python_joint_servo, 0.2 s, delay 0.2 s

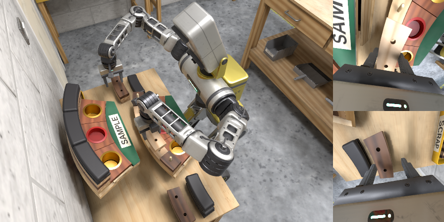R joints 121 65 -114 111 -77 89 -46, 401 -299 94, 0 0 -100, 100 -1 0, 69. L joints 124 37 -99 111 -61 91 -15, 363 115 177, 0 0 -100, -100 -5 0, 54. Torso joints 280. Base. Camera 527 607 1052, -25 -53 -81, -90 43 0
right.servo_j([2.114, 1.126, -1.995, 1.936, -1.338, 1.560, -0.803])
right.gripper.move(0.069)
left.servo_j([2.158, 0.638, -1.731, 1.935, -1.063, 1.596, -0.258])
left.gripper.move(0.054)
torso.move(0.280)
base.move(0.000, 0.000, 0.000)

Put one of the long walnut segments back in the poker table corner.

right.servo_j([2.115, 1.179, -2.004, 2.026, -1.362, 1.549, -0.769])
left.servo_j([2.115, 0.420, -1.713, 1.841, -1.063, 1.524, -0.192])
left.gripper.move(0.043)
